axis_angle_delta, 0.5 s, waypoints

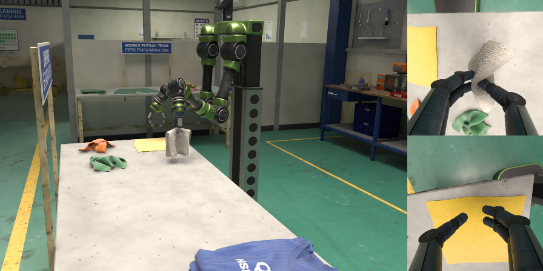R 471 -120 902, 0 0 -100, -100 8 0, 26, tips 0 -22 145, 12 21 146, -12 21 146. L 466 383 977, 0 -19 -98, 5 98 -19, 4, tips 0 13 144, 12 -8 147, -12 -8 145. Base. Camera 1016 2356 1441, -32 -92 -23, -94 33 1

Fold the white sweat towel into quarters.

right position: 0.0 0.0 0.0; gripper: 2.6; thumb: 0.0 0.0 0.0; index: 0.0 0.0 0.0; middle: 0.0 0.0 0.0
left position: 0.0 0.0 0.0; gripper: 0.0; thumb: 0.0 -2.4 -1.3; index: 0.0 2.1 -1.1; middle: 0.0 1.7 -0.8
base: 0.0 0.0 0.0
